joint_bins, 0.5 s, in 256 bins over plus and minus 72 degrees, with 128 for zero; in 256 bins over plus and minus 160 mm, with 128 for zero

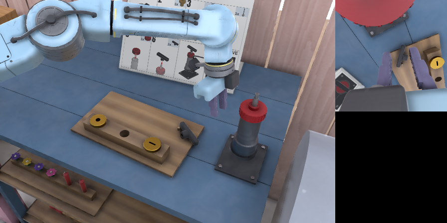R joints -5 76 -53 37 13 89 21, 772 -146 960, 2 -25 -97, -93 -35 7, 28. Torso joints 584. Camera 385 -581 1483, 34 63 -69, 87 -48 -1

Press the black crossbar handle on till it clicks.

126 136 128 137 144 138 150 99 128
